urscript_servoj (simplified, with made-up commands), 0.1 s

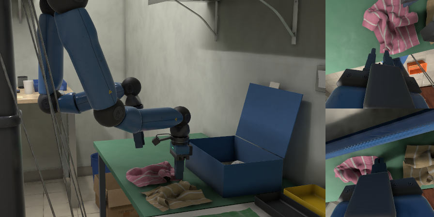R joints -25 15 71 1 -86 30, 483 -25 818, -1 1 -100, -9 -100 -1, 2. L joints -24 -11 119 -2 -100 -5, 367 100 917, 14 -2 -99, -46 -89 -5, 25. Torso joints 777. Base. Camera -41 -1387 1334, 31 93 -18, 95 -32 0
right: servoj([-0.4341, 0.2685, 1.2322, 0.0146, -1.5051, 0.5185])
right: rq_move(249)
left: servoj([-0.4120, -0.1964, 2.0737, -0.0391, -1.7408, -0.0786])
left: rq_move(188)
set_torso([0.777])
set_base([0.000, 0.000, 0.0000])

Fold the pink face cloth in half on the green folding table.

right: servoj([-0.4087, 0.2636, 1.3039, 0.0464, -1.5887, 0.5381])
right: rq_move(255)
left: servoj([-0.4332, -0.1931, 2.0706, -0.0379, -1.7467, -0.0306])
set_base([0.000, 0.000, 0.0001])
